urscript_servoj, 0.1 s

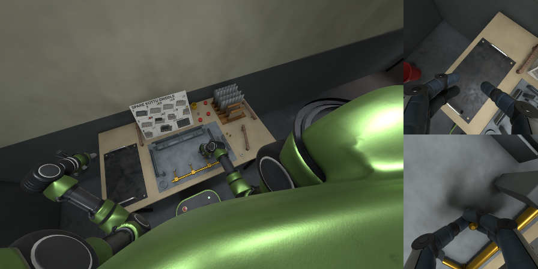R joints 3 -14 90 36 -51 118, 403 -184 42, 0 1 -100, -74 -67 0, 0, tips 0 -10 144, 12 -3 142, -12 13 146. L joints 33 1 126 36 -99 97, 481 414 356, 32 30 -90, 57 -82 -7, 30, tips 0 24 146, 12 -23 147, -12 -23 147. Torso joints 816. Base. Camera 93 -24 1003, 44 -19 -88, -39 -92 0
servoj([0.0471, -0.2428, 1.5703, 0.6293, -0.8967, 2.0635]) # right
rq_move(255) # right
set_thumb([0.000, -0.010, 0.144]) # right
set_index([0.012, -0.003, 0.142]) # right
set_middle([-0.012, 0.013, 0.146]) # right
servoj([0.5691, 0.0207, 2.2050, 0.6300, -1.7303, 1.6991]) # left
rq_move(194) # left
set_thumb([0.000, 0.024, 0.146]) # left
set_index([0.012, -0.023, 0.147]) # left
set_middle([-0.012, -0.023, 0.147]) # left
set_torso([0.816])
set_base([0.000, 0.000, 0.0000])

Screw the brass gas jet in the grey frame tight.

servoj([0.0485, -0.2435, 1.5710, 0.6298, -0.8961, 2.0638]) # right
rq_move(245) # right
set_thumb([0.000, -0.015, 0.144]) # right
set_index([0.012, 0.001, 0.142]) # right
set_middle([-0.012, 0.017, 0.146]) # right
set_thumb([0.000, 0.024, 0.145]) # left
set_index([0.012, -0.023, 0.146]) # left
set_middle([-0.012, -0.023, 0.146]) # left
set_base([0.000, 0.000, 0.0002])
